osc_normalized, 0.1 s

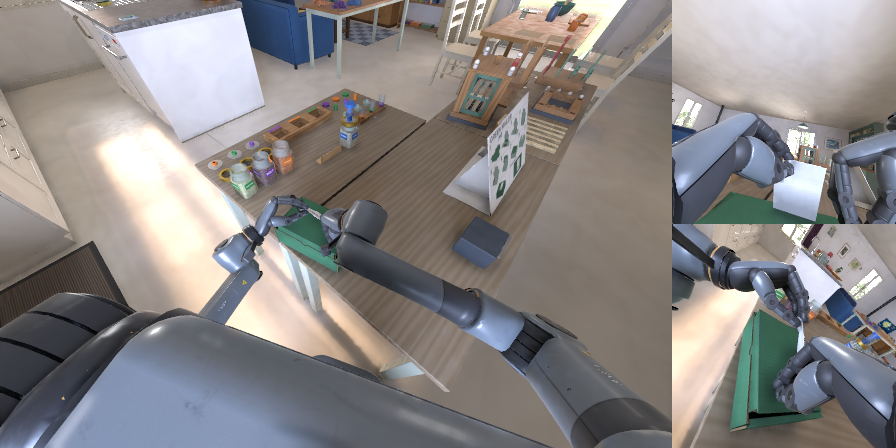R 445 135 945, 1 0 -100, 68 73 0, 0, tips 15 42 122, 24 52 125, 6 52 125, -13 51 121. L 480 235 996, 55 -79 -26, -70 -28 -65, 0, tips 17 -41 123, 24 -55 125, 6 -53 124, -13 -48 120. Base. Head 18 54. Camera 120 23 1483, 56 18 -81, 30 -95 0

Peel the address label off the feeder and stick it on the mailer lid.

[-0.004, 0.001, -0.029, 0.000, 0.000, 0.000, 1.00, 0.000, 0.000, 0.000, 0.000, 0.000, 0.000, 0.000, 0.000, 0.000, 0.000, 0.000, 0.000, 0.020, -0.003, 0.005, 0.000, 0.000, 0.000, 1.00, 0.000, 0.000, 0.000, 0.000, 0.000, 0.000, 0.000, 0.000, 0.000, 0.000, 0.000, 0.000, 0.000, 0.000, 0.000, 0.000, 0.000]
